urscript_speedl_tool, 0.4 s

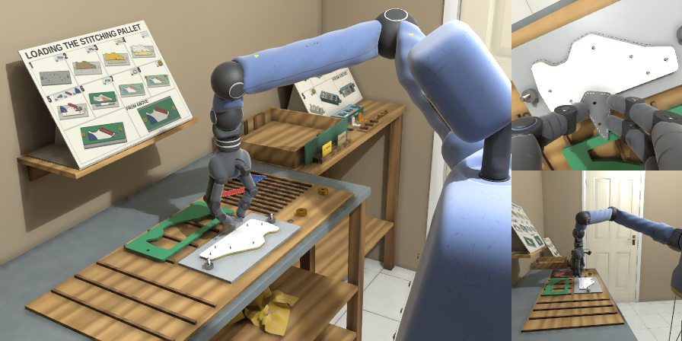R -85 746 1483, 0 100 0, -86 0 -50, 24, tips 0 -24 177, 15 23 178, -15 22 178. Base. Camera 826, -1 39 92, 100 3 0

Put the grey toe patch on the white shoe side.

speedl(in_tool([0.101, 0.128, 0.001, 0.01, 0.01, 1.50]), a=5)
rq_move(241)
set_thumb([0.000, 0.000, 0.000])
set_index([0.000, 0.000, 0.000])
set_middle([0.000, 0.000, 0.000])
set_base([0.000, 0.000, 0.000])
